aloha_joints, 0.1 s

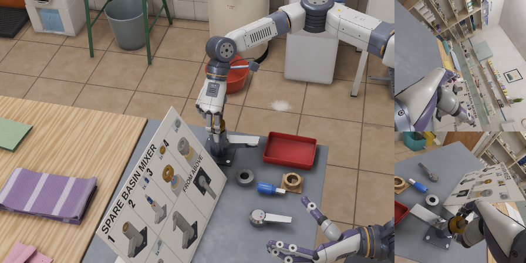R joints 92 52 -93 77 118 -62 -48, 623 -259 132, 0 0 -100, 41 91 0, 38, tips 14 20 124, 25 73 125, 6 75 125, -10 43 56, -22 42 51. L joints 16 16 10 143 22 -68 109, 520 234 337, 72 -67 15, -69 -70 18, 96, tips 15 12 123, 21 -106 124, 4 -106 125, -13 -107 122, -28 -104 102. Torso joints 647. Camera 685 781 1218, 0 -68 -73, -99 8 -7
[0.280, 0.280, 0.168, 2.504, 0.376, -1.195, 1.902, 1.00, 0.015, 0.012, 0.123, 0.021, -0.106, 0.124, 0.004, -0.106, 0.125, -0.013, -0.107, 0.122, -0.028, -0.104, 0.102, 1.601, 0.900, -1.620, 1.343, 2.053, -1.080, -0.833, 0.40, 0.014, 0.020, 0.124, 0.025, 0.073, 0.125, 0.006, 0.075, 0.125, -0.010, 0.043, 0.056, -0.022, 0.042, 0.051, 0.647]

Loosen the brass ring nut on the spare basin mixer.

[0.279, 0.280, 0.168, 2.506, 0.376, -1.195, 1.902, 1.00, 0.015, 0.012, 0.123, 0.021, -0.106, 0.124, 0.004, -0.106, 0.125, -0.013, -0.107, 0.122, -0.028, -0.104, 0.102, 1.556, 0.807, -1.545, 1.155, 2.156, -1.315, -1.206, 0.25, 0.015, 0.031, 0.122, 0.024, 0.068, 0.124, 0.006, 0.069, 0.124, -0.011, 0.044, 0.055, -0.022, 0.042, 0.051, 0.647]
